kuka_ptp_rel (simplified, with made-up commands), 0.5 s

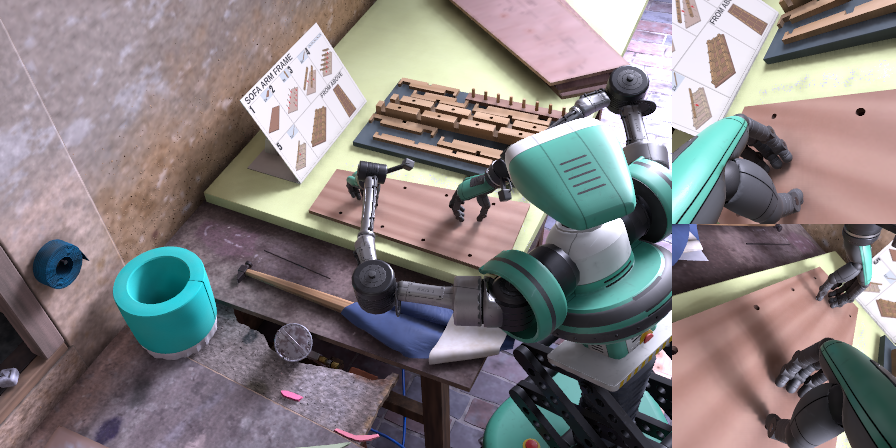R joints 141 43 -109 132 73 -54 59, 464 -4 66, 0 1 -100, 78 63 1, 31, tips 14 23 124, 21 69 125, 4 70 125, -12 71 122, -28 73 109. L joints 111 43 -80 88 72 -64 25, 698 142 66, 0 0 -100, -93 37 0, 31, tips 15 -24 125, 21 -70 125, 4 -71 125, -13 -71 121, -27 -72 109. Torso joints 61. Base. Camera -474 965 1445, 60 -36 -71, -61 -78 -12

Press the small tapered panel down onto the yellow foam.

R: PTP_REL {A1 -0.01, A2 0.03, A3 0.00, A4 0.08, A5 -0.05, A6 -0.02, A7 0.05}
R: GRIP(2.1)
R: SET_thumb({thumb_x -3.0, thumb_y 24.3, thumb_z -6.0})
R: SET_index({index_x 0.3, index_y -12.1, index_z -3.0})
R: SET_middle({middle_x 0.0, middle_y -4.4, middle_z -1.5})
L: PTP_REL {A1 -0.01, A2 0.05, A3 0.00, A4 0.11, A5 -0.03, A6 -0.01, A7 0.05}
L: GRIP(33.7)
L: SET_middle({middle_x 0.0, middle_y 0.9, middle_z 0.0})
SET_base({forward -0.3, left -0.1, turn_left -0.03})
